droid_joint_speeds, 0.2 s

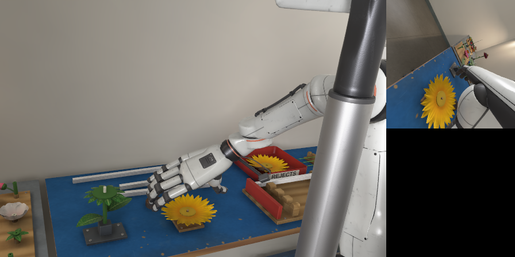R joints -21 4 122 -108 -57 51, 477 311 74, 41 20 -89, -46 89 -1, 136, tips 21 -48 153, 29 180 153, 6 181 154, -17 181 148, -43 175 121. Torso joints 337. Base. Camera -491 361 659, 94 -4 -35, -2 -100 8

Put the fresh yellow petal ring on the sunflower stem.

[0.01, 0.08, 0.08, 0.09, 0.09, -0.22, 0.00, -0.001, 0.023, 0.013, 0.000, -0.023, 0.023, 0.000, -0.025, 0.019, 0.000, -0.015, 0.020, -0.003, -0.001, 0.006, 0.000, 0.000, 0.000, 0.00]
